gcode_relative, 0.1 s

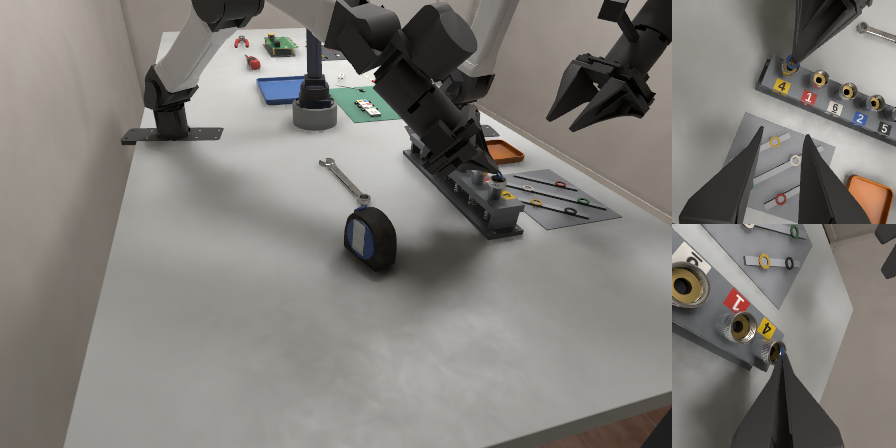R 420 229 893, 28 71 -65, 24 60 76, 1. L 391 332 950, 17 -50 -85, -92 -38 4, 36. Camera 937 -35 1152, -83 8 -56, 8 100 2

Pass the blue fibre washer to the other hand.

T1 G91 G1 X0.4 Y1.7 Z-4.4 A-0.2 B0.2 C0.6 S0.0
